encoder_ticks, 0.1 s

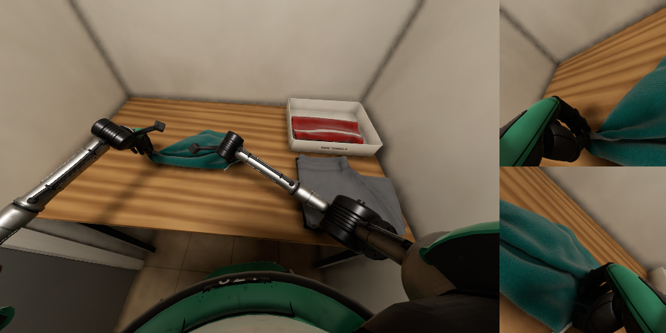R joints 37 8 -51 88 -3 -77 54, 538 15 16, 7 0 -100, 100 -5 7, 27, tips 16 30 122, 21 70 124, 4 74 124, -12 73 122, -28 75 109. L joints 36 49 -39 98 23 -68 55, 569 308 54, 6 3 -100, -94 -32 -7, 0, tips 15 -46 122, 21 -58 126, 5 -55 125, -13 -50 121, -28 -52 109. Torso joints 281. Base. Head -7 49. Camera 113 -9 526, 59 -8 -81, -12 -99 1
2464,2143,1469,3047,2016,1176,2665,27,16,30,122,21,70,124,4,74,124,-12,73,122,-28,75,109,2454,2607,1604,3162,2308,1270,2675,0,15,-46,122,21,-58,126,5,-55,125,-13,-50,121,-28,-52,109,281,0,0,2048,1970,2603

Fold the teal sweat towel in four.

2462,2145,1467,3045,2012,1181,2669,11,17,38,121,21,64,123,4,69,124,-12,68,122,-28,70,109,2454,2607,1604,3163,2308,1269,2675,0,20,-77,102,20,-34,114,5,-44,120,-13,-50,121,-28,-52,109,281,0,0,2048,1971,2603
